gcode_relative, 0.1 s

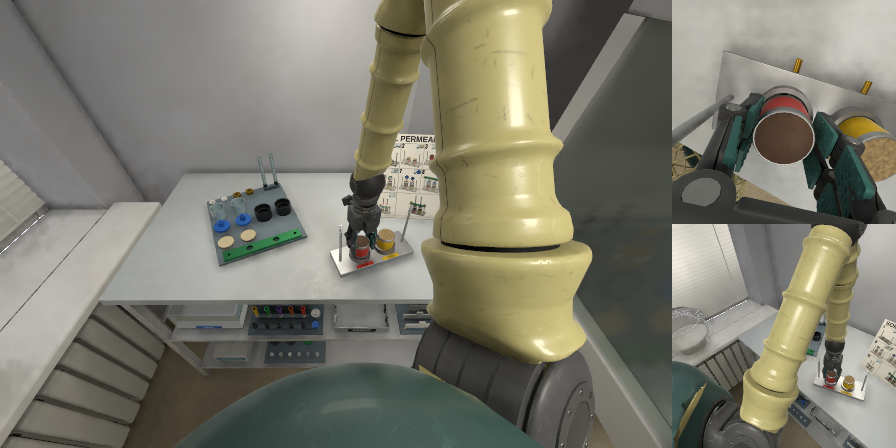R 482 -447 80, 0 0 -100, -30 -95 0, 51. Head -39 45. Camera 113 -52 706, 55 -44 -71, -63 -78 0

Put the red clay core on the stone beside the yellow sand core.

G91 G1 X0.9 Y0.3 Z-1.5 A0.0 B0.0 C0.0 S40.8
